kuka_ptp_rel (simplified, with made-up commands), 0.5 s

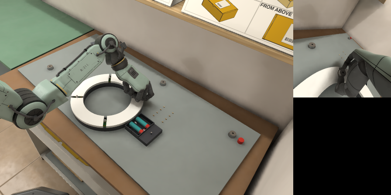R joints -3 23 85 -36 -97 68, 658 -86 808, -1 0 -100, 28 -96 0, 16, tips 22 31 128, 23 80 131, 8 52 81, -13 49 72. Torso joints 615. Base. Camera 168 -549 1510, 53 45 -72, 68 -73 5

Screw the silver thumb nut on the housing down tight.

PTP_REL {A1 6.61, A2 -7.34, A3 10.85, A4 17.13, A5 16.33, A6 -38.01}
GRIP(16.0)
SET_middle({middle_x 0.0, middle_y 0.0, middle_z 6.7})
SET_ring({ring_x 0.1, ring_y -1.6, ring_z 5.2})
